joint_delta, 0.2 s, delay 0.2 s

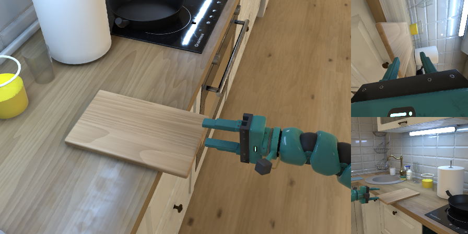R joints 4 -6 -3 34 9 -13 -105, 611 -191 66, 99 1 -16, 16 0 99, 54. Torso joints 728. Camera 513 331 688, 22 -64 -73, -94 -33 0

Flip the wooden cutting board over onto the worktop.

R483504545443559604521500
